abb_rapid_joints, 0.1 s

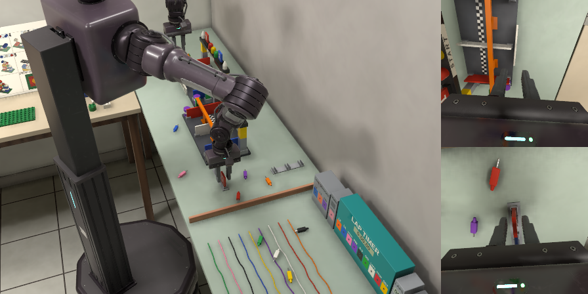R joints 68 72 -122 117 -42 -28 56, 260 -303 821, 0 0 -100, -93 37 0, 26. L joints 99 42 -124 78 -64 12 14, 550 308 972, 0 0 -100, -92 38 0, 25. Torso joints 844. Base. Camera -514 -1220 1963, 49 59 -64, 75 -66 -3
T_ROB_R: MoveAbsJ [68.0,72.2,-122.4,117.1,-42.0,-27.8,56.2], vmax, fine, tool0;
T_ROB_R: g_MoveTo 26.0;
T_ROB_L: MoveAbsJ [99.4,42.0,-123.6,78.1,-64.4,12.2,14.3], vmax, fine, tool0;
T_ROB_L: g_MoveTo 25.0;
Set_torso [843.6];
Set_base [0.0,0.0,0.0];

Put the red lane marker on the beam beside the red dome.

T_ROB_R: g_MoveTo 0.0;
Set_base [-0.1,-0.1,0.0];
